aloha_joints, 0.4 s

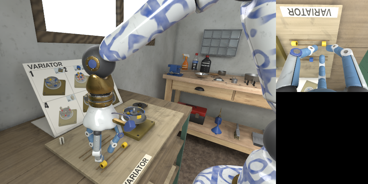R joints -9 21 11 108 -5 51 -38, 467 139 61, 0 0 -100, 49 87 0, 27, tips 0 -22 147, 19 11 147, -19 11 146. Torso joints 482. Base. Camera 218 374 356, 49 -81 -32, -85 -53 5
[-0.163, 0.366, 0.199, 1.881, -0.091, 0.899, -0.655, 0.19, 0.000, -0.022, 0.147, 0.019, 0.011, 0.147, -0.019, 0.011, 0.146, 0.482, 0.000, 0.000, 0.000]

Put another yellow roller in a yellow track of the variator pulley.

[-0.180, 0.383, 0.199, 1.877, -0.095, 0.894, -0.627, 0.19, 0.000, -0.022, 0.147, 0.019, 0.011, 0.147, -0.019, 0.011, 0.147, 0.482, 0.000, 0.000, 0.000]
